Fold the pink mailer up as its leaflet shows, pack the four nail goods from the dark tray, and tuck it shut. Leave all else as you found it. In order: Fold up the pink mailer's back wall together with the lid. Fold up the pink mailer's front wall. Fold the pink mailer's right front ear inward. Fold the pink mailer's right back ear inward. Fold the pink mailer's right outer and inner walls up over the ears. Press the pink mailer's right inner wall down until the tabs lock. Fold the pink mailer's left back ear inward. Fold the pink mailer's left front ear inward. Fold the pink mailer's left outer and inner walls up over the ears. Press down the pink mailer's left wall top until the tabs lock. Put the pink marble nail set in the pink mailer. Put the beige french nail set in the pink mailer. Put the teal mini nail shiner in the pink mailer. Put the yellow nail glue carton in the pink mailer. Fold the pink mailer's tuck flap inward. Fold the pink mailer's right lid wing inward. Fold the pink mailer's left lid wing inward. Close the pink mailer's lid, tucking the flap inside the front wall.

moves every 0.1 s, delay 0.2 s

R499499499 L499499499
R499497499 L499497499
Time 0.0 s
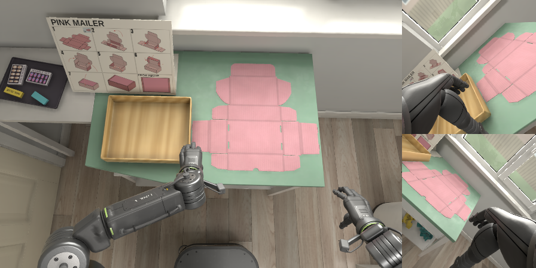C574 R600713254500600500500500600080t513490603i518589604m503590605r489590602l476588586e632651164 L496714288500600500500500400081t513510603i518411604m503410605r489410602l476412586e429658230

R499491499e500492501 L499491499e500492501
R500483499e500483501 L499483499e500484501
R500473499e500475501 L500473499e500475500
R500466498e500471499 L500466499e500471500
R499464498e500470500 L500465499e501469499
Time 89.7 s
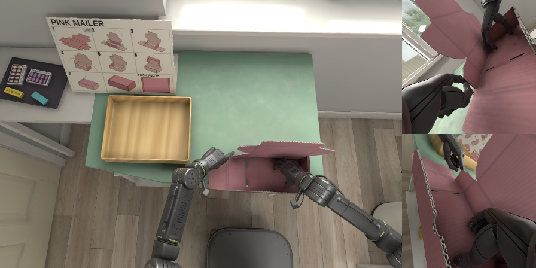C574 R573759285499600500448499585054t511504604i518572605m504570605r489574602l477574592e646714220 L519760297525594522425533443000t528435579i524408602m505466554r492468549l482469546e470715206

L543484470494491506500e521513478
L549487484494487505500i501499499
L549490496495483505500
L544493507496481504500i501499500
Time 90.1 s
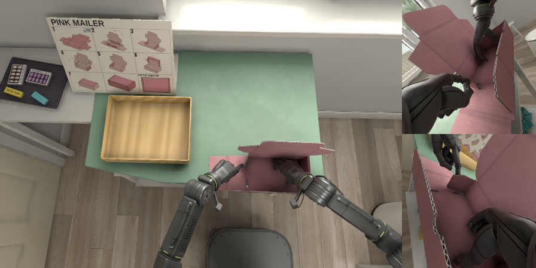C574 R573759285499600500448499585054t511504604i518573605m504571605r489574602l477574592e646714220 L530755286518597517428525435000t528435579i523409602m505466554r492468549l482469546e474718198

L536495514497481503500
L525496514498486502500i501498499
Li501497499
hold
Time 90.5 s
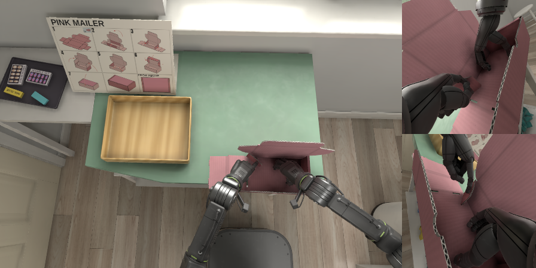C574 R574759285499600500448499585054t511505604i518573605m504571605r489574602l477574592e646714220 L541754289512598516441520421000t528435579i524410602m505466554r492468549l482469546e490724198

hold
Li500497499
L498501499
L490501491501504499500
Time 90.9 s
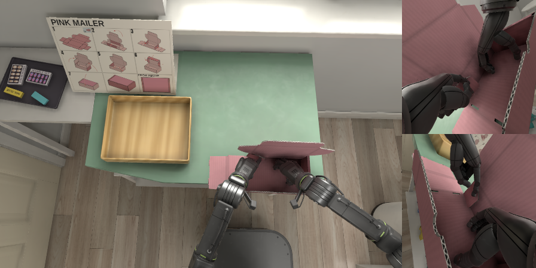C574 R574759285499600500448499585054t511505604i518573605m504571605r489574602l477574592e646714220 L543753290511598516443519420000t528435579i525408602m505466554r492468549l482469546e493725199

L478502482502508499500
L464504482504515497500
L451506485505519495500e430472493
L440509484507517493500i500501500e426464488
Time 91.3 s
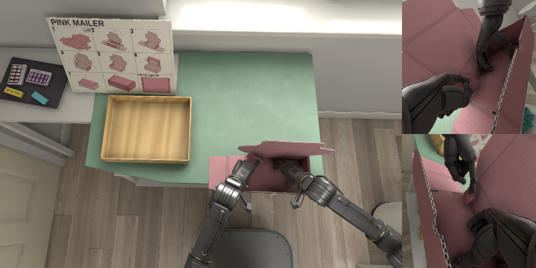C574 R574759285499600500448499585054t511505604i518573605m504571605r489574602l477574592e646714220 L538754286513598517438521424000t528435579i525406601m505466554r492468549l482469546e485722196

L433510476507512491500i500502501e430458477
L432510464508507491500e439454463
L438509456508504491500e454457455
L456506464e472469464
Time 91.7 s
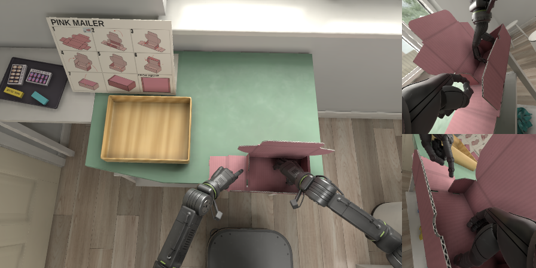C574 R573759285499600500448499585054t511504604i518573605m504571605r489574602l477574592e646714220 L519757279524595521429532437000t528435579i525407602m505466554r492468549l482469546e463711190

L475504478504500496500e486482478
Le495493491
hold
L499501500
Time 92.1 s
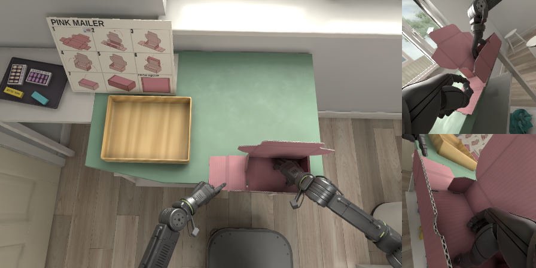C574 R573759285499600500448499585054t511505604i518573605m503571605r489574602l477574592e646714220 L508758270530592526430539440000t528435579i525408602m505466554r492468549l482469546e456703181

hold
L500500500
hold
hold
L502501480
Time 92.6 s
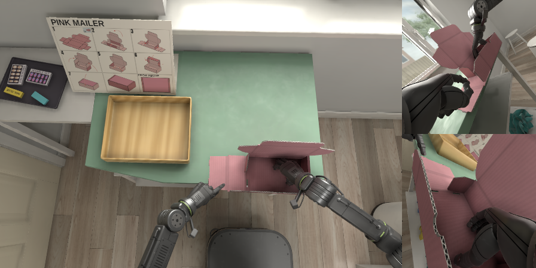C574 R573759285499600500448499585054t511505604i518573605m504571605r489574602l477574592e646714220 L508758270530592526431539440000t528435579i525408602m505466554r492468549l482469546e456703181

L506501463
L520500464
L533498482500501501500
L532495511497505503500
L523492533495508506500
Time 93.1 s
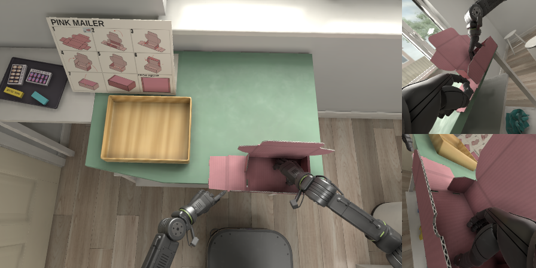C574 R573759285499600500448499585054t511505604i518573605m503571605r489574602l477574592e646714220 L510758261529592526431539440000t528435579i525408602m505466554r492468549l482469546e456701174

L518489546493513508500
L519487548493516510500
L528486542493518511500
L536486533493519512500i499498499
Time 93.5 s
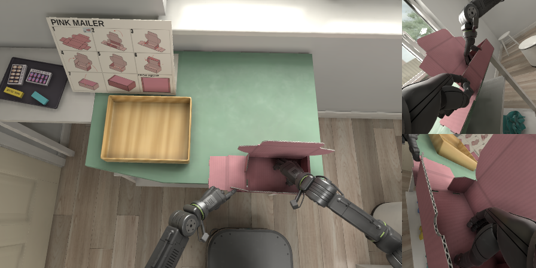C574 R573759285499600500448499585054t511505604i518573605m504571605r489574602l477574592e646714220 L519756269526595519423532445000t528435579i525409603m505466554r492468549l482469546e457706189

L541488520494522511500i499497499
L541491509496526511500i499496498
L536492499497530510500
L529494493498530509500i500496498
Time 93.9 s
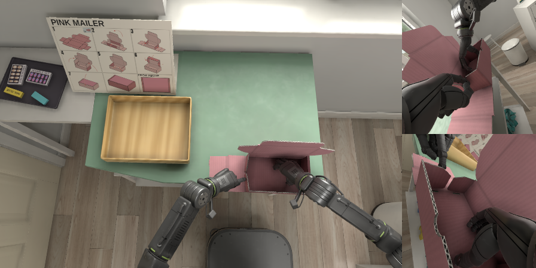C574 R573759285499600500448499585054t511505604i518573605m504571605r489574602l477574592e646714220 L529753279517598508410519461000t528435579i524410603m505466554r492468549l482469546e462710208

L519495492498523506500i501497499
Li501499500
Li502499500
hold
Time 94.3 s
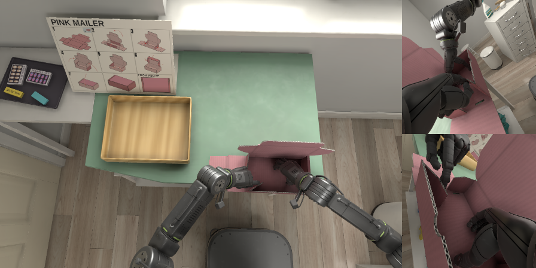C574 R573759285499600500448499585054t511505604i518573605m504571605r489574602l477574592e646714220 L537751277509600502401509489000t528435579i523406601m505466554r492468549l482469546e466709218

hold
L499500501500499500500i501500500
L493502506501490496500e499503488
L484504511502481493500
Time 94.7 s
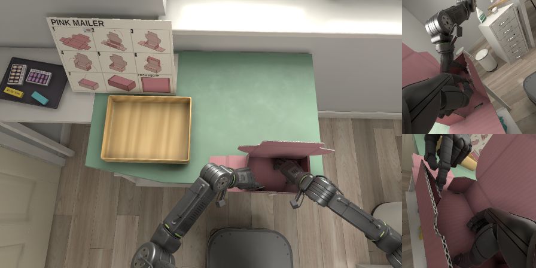C574 R573759285499600500448499585054t511505604i518573605m504571605r489574602l477574592e646714220 L538751276509600501401509492000t528435579i524406602m505466554r492468549l482469546e466709218

L472506511503471489500
L460509506505466486500i501501500
L447514498509465481500
L436519490513466477500i500501500e486493422
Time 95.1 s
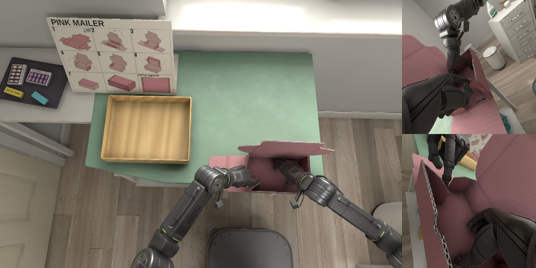C574 R573759285499600500448499585054t511505604i518573605m504571605r489574602l477574592e646714220 L533752279516599505405517472000t528435579i525407602m505466554r492468549l482469546e463710209

L433521484518468475500i499500500e506500415
L433523478521468475500e535513413
L439523469524468476500e565522417
L447522462524469478500
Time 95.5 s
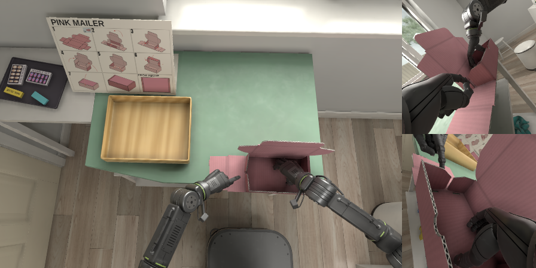C574 R573759285499600500448499585054t511505604i518573605m504571605r489574602l477574592e646714220 L516756278536590525427544447000t528435579i525408602m505466554r492468549l482469546e463710185

L463516467519477485500
L479510478512485492500
hold
hold
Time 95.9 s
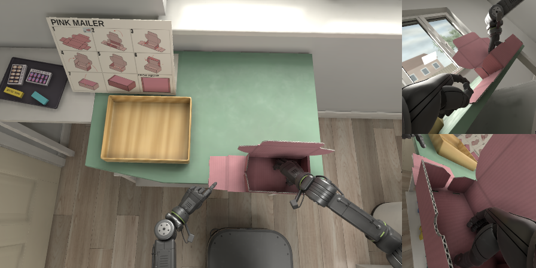C574 R574759285499600500448499585054t511505604i518573605m504571605r489574602l477574592e646714220 L501761269543572555457570443000t528435579i524407602m505466554r492468549l482469546e482716167

L499501500
L500500501500500500500
L500500501
Lt500505507i499501501m500501504r500500501
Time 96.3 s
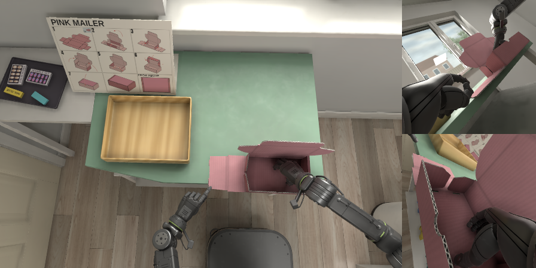C574 R574759285499600500448499585054t511505604i518573605m504571605r489574602l477574592e646714220 L499762268541569559460572443000t528435579i524407602m505466554r492468549l482469546e484716166

Lt497524520i497502501m500501518r500504509l501502503
Lt492549526i495503502m499478544r499494536l501502523
Lt489564518i495503502m499450546r498465551l498482542
Lt488554506m499451531r497444541l493450538
Lt491533497m500467508r497452518l493446519
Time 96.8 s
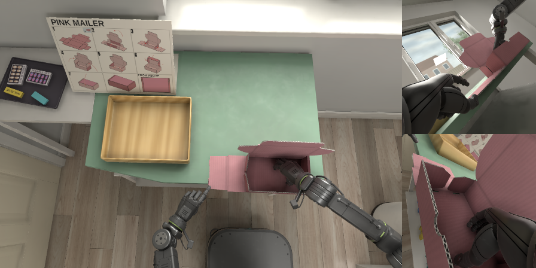C574 R574759285499600500448499585054t511505604i518573605m504571605r489574602l477574592e646714220 L499762268541569559460572443035t521477606i520410603m504449597r491464585l482471570e484716167

Lm500483499r501474501l497461498
Lm500491499r501487498l501486495
Ll501493496
L503502491502498499500t500492501i499508501m500509500r500505499l500505502
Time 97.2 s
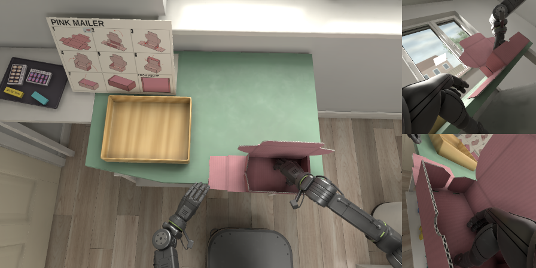C574 R574759285499600500448499585054t511505604i518573605m504571605r489574602l477574592e646714220 L499762268541569559460572443081t513509603i518411604m504412605r490415603l476417588e484716167

L509506474507496496500t500485501i500514501m500513500r500512500
L517514464512493493500t500486501i500514500m500513500r500512500
L525525464517490490500t500495500i500502500m500501500r500506500l500501500
L530535480517488489500t501480499i500509500m500506500r500505500l500501500
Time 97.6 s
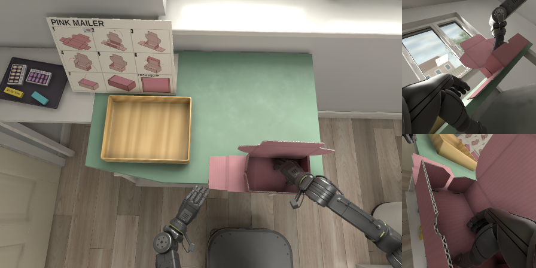C574 R573759285499600500448499585054t511505604i518573605m504571605r489574602l477574592e646714220 L501763262542565564464576446061t513497605i518424605m504423605r490422602l477424591e491716163

L531542503515488491500t500497500i500502500m500501500
L527534524510491494500t501484499i500510500m500505500
L521516537t500507500i500498500m500501500l499496499e515514538
L513489536501502499500i500498500l499496499e499506518
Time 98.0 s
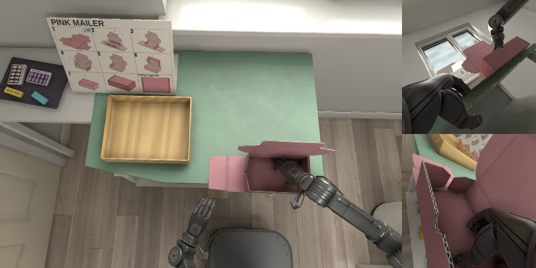C574 R574759285499600500448499585054t511505604i518573605m504571605r489574602l477574592e646714220 L510774260539548578478587457046t513487605i518430605m504426605r490427602l478428593e506722170

L506463527499511501500e481498497
L505443522495522504500l500499500e455492487
L511431525491532507500l500501500e426487495
R502511498 L523429530486539512500e404481517
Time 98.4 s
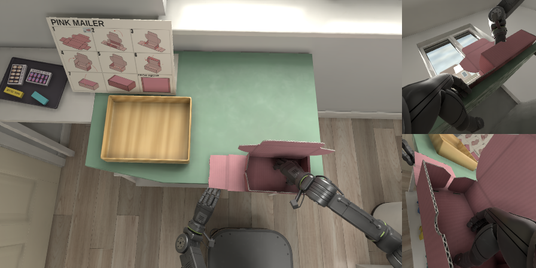C574 R574759285499600500448499585054t511506604i518573605m503572605r489574602l477574592e646714220 L513767269545548575475588459052t513493605i518428605m504428605r490428602l477424591e503722173

L536433531483543517500r499498500e396475546
L547442530482546524500e402469576
L554455528482548530500e424467603
L554470526485548534500r499496500
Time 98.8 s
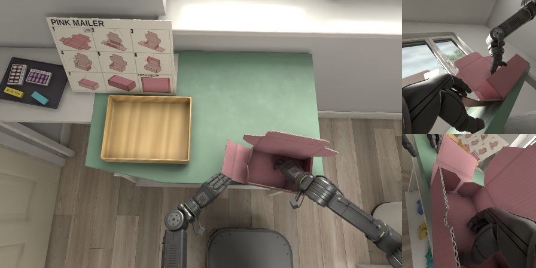C574 R573759286499600501448499585050t508510604i518573605m503573605r489574602l477574592e646714220 L523746277562566542445575464053t513493605i518428605m504427605r490430602l477426592e474716182

L548486525489546536500e486473618
L540499520493537537500r501497500e506476602
L533509513495524539500m498499501r501496500e515481579
L526512507498512535500m498498501
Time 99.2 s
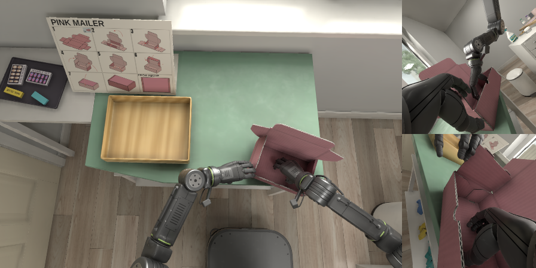C574 R574759286499600501448499585049t507511604i518573605m503573605r489574602l477574592e646714220 L539740283545589505411545493052t513493605i518428605m506429605r488430602l477425592e464708217

L517509504499504524500r501496500
Lm497495500r501495501
L504502503500500505500
Lm497492500
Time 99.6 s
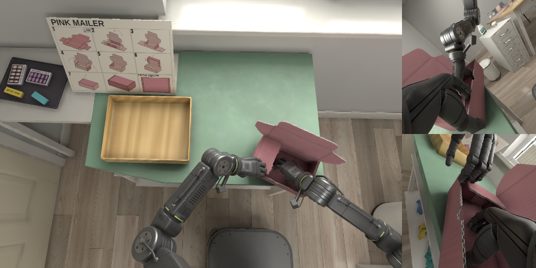C574 R574759286499600501448499585048t506512604i518573605m503573605r489574602l477574592e646714220 L544744284517599499401517502050t513493605i518428605m506433605r490427602l477425592e468705230

Lm496491500
Lm496490500
L503503503500499504500t500495500i500505500m497503500r500504501l500506500
L504508503500499512500m498504500r500505500
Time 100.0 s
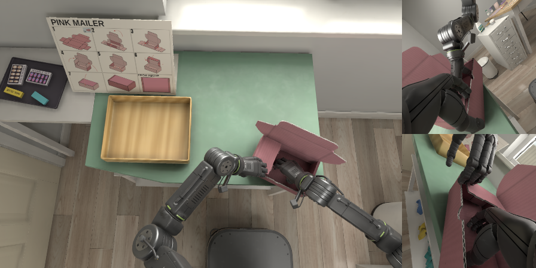C574 R574759286499600501448499585048t506512604i518573605m503573605r489574602l477574592e646714220 L544744284516599500401516503051t513493605i518428605m505431605r490425602l477425592e468705230

L504513504500499517500m498505500r500505500l500505500
L503518504t500496500i500505500m499504501r500505500l500505500
L500524503t500496500i500505500m499503502r500505500l500505500
L497528503499500505500t500496500i500505500m499501503r500505500l500505500
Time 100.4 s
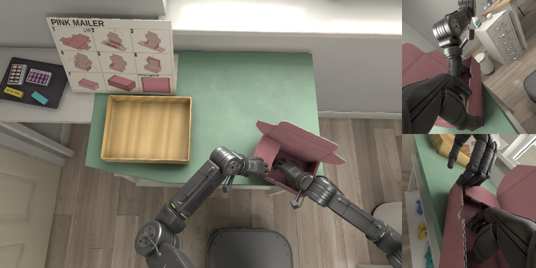C574 R574759285499600501448498585047t506514604i518573605m503574605r489574602l477574592e646714220 L545744284504600501400504502041t513488605i518433605m504437602r490431602l477433592e470704234

L494532502t500496500i500505500m499500505r500505500l500505500
L492534502t499496500i500505500m499498507r500505500l500505500
R498502503t506491501 L498502503499500500500t499501500i499500500m499496509r500499500l500498500
L498501504499500500500i500496500m499495511l500494500
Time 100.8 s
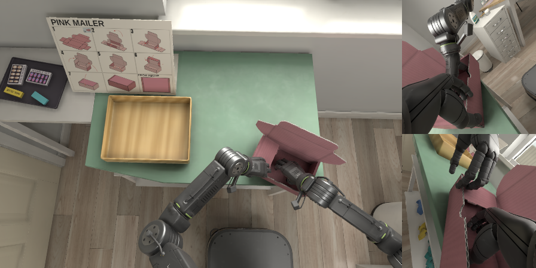C574 R574759285499600502448498585045t506516604i518573605m504574605r489574602l477574592e646714220 L546746284504600502400504503031t513483605i518440605m504440595r490437602l477439592e471705234

Lm499494512
R499502501500500500500 L498505503t500501500m499493509r500498501
R501502499 Lm498493508
Lm498492507
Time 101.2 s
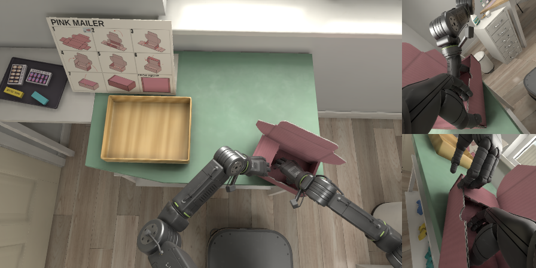C574 R573759286499600501448499585052t510508604i518573605m504573605r489574602l477574592e646714220 L546745285506600502400506503035t512485605i518436605m504440602r490435602l477434592e471705234

Rt502497500 L495510502497505499500t500506500i500494500m497484506r500495500l501496500
Rt502497500 L490512504495513494500t500508500i500492500m497478505r500493500l500492500e502496507
Rt502496500 L488513506494522489500m497476504e504490516
L490513508494528486500m498476503e508486525
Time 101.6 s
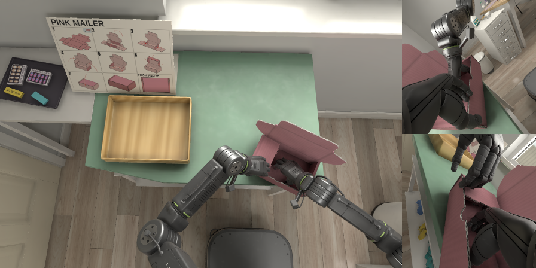C574 R574759286499600501447498585053t512507604i518573605m504573606r489574602l477574592e646714220 L545744285508600501401508508043t512490605i518431606m503438604r490430603l477429592e470704234

R501502501 L495511510495528488500m498478503e514484531
L499509510495526491500m499481502e520485533
Rt502499500 L505507512497520495500m499485501e522485532
L509502515m500497500e521484529
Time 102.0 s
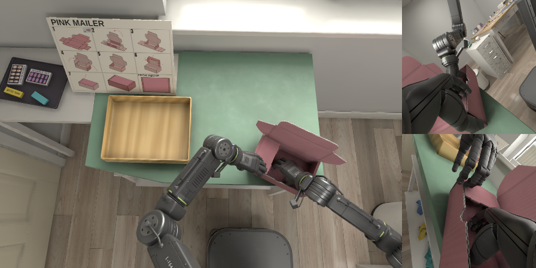C574 R573759286499600501447499585055t513504604i518573605m504572605r489574602l477574592e646714220 L543747288522597490409524534059t512493605i518428606m501416607r490427602l477426592e473699242

Rm499502500 L512499518500504500500m501508500e516483524
L513499519502497503500m502513499e513484521
Rt500501500 L511499516502495504500i499499500m502513499e509488515
Rt500501500 Li499498500m501510499e505492509
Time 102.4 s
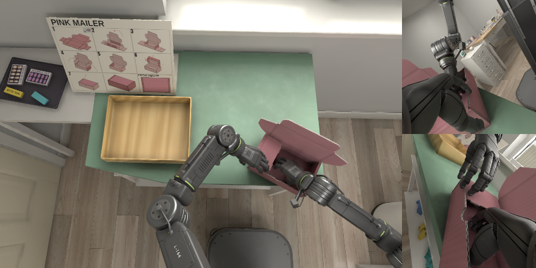C574 R574759286499600501448498585056t513504604i518573605m503574605r489574602l477574592e646714220 L546747293522597487413525542057t512494605i518429606m502419607r490427602l477426592e479695250

L504500505m501508499
Li499496500m500507499
Rm501499500 Lm500506499
Li499495499m500506499
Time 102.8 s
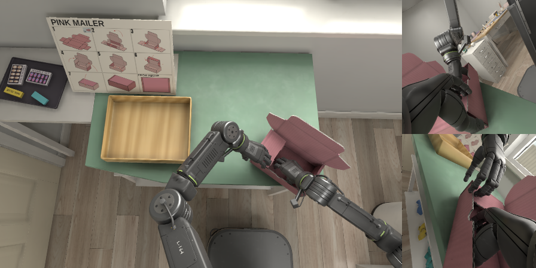C574 R574759286499600501447499585055t512506604i518573605m503574605r489574602l477574592e646714220 L548747295520597489411523540053t512494605i518430606m504426605r490427602l477426592e480693252

Lt501502500i499494499m500504499r500499500l500499500
L500499500500503499500t501504500i499491499m500501500r500497500l500497499
L499497501500508497500i499491499e506493509
Rt501499501 L500494502500511496500t500502500i499491499m500500501e510488514
L501492503499513496500m500499501e513485517
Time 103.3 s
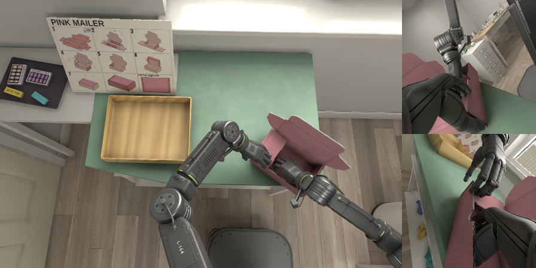C574 R574759286499600501447499585055t512506604i518573605m504573605r489574602l477574592e646714220 L548747295521597489412524542058t513496605i518424605m503427605r490425603l477424591e480692253

L503493504499510497500i499499501e514486516
L505495505i500504501m500498500e514489514
L508497509500502500500i501505501e515489513
L511499513501500501500i501504500m500498500e519489513
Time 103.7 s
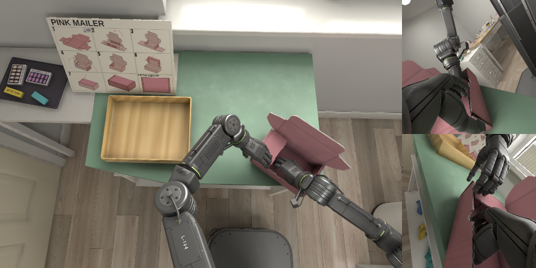C574 R574759286499600501448499585054t512506605i518573605m504573605r489574602l477574592e646714220 L548745297523596485419527551061t513497605i517420605m503426605r490424602l477424591e484688257

L513500515503498504500e519488513
Rt501499499 L512501515504497506500e517488512
L509500511504497506500e511490509
hold
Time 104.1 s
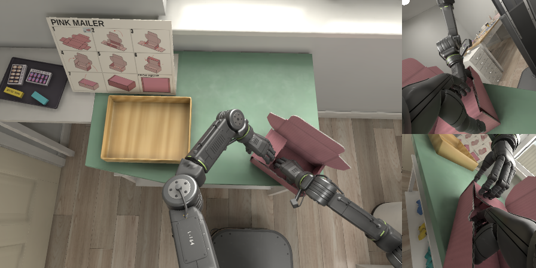C574 R574759286499600501448499585054t513506605i518573605m504573605r489574602l477574592e646714220 L552745301521597487418524551061t513497605i518424605m504424605r490424602l477424591e489685261

hold
Rm499500500
hold
hold
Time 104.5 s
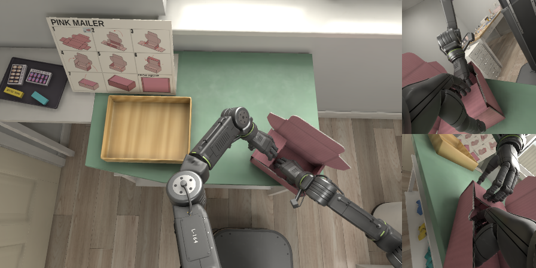C574 R574759286499600501447499585055t512505604i518573605m503573605r489574602l477574592e646714220 L553745303518598490416521550061t513497605i518424605m504424605r490424602l477424591e490683262

hold
hold
L500501498
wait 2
Rt501500501
hold
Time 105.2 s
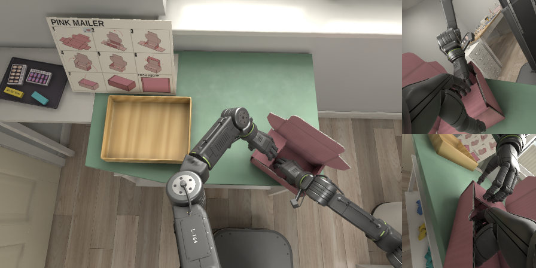C574 R574759286499600501447499585055t512505604i518573605m503573605r489574602l477574592e646714220 L553745303518598490416521550061t513497605i518424605m503424605r490424602l477424591e490683262

Rm500500501
hold
Rm501500500 Li500502500m500501500l500501500
L502502500502501504500t500496500i500506500m500505500r500504500l500505500
L504504501506501510500l500505500
L505507501508501514500t500496500i500506500m500505500r500504500l500502499
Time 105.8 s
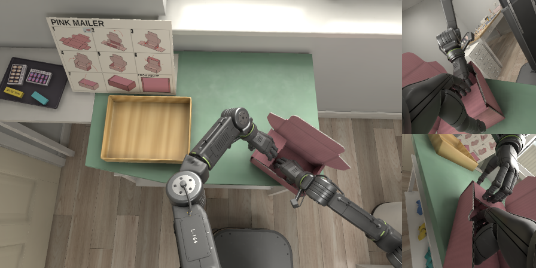C574 R574759286499600501448499585054t513506605i518573605m504573605r489574602l477574592e646714220 L553745303517598490416520550058t513496605i518426605m503425605r490425602l477427592e490683262

L505508500509500515500t500496500i500505500m500505500r500505500
L503510500507500512500t500496500i500505500
L501512500t500496500i500505500m500505500r500505500l499502499
Rt501498499 L500514500t500496500i500505500m500505500r500505500l499505500
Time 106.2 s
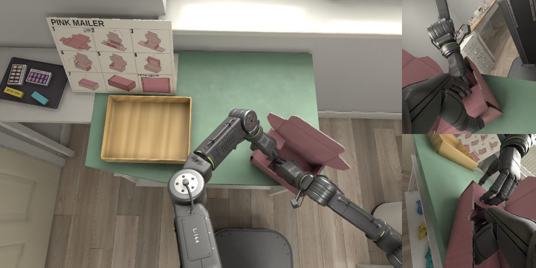C574 R574759286499600501447499585054t512506605i518573605m504573605r489574602l477574592e646714220 L554747303503600498415504552048t513491605i518432605m504429605r490431602l477430592e491681264

L499515500t500496500i500505500r500505500l500506500
L499516500501500501500t500496500i499500500m499500501r500502500l500506500
Rm499500500 L498517500t500496500i500499500r500499500l500506500
Rt501499500 L498516500t500496500l500505500
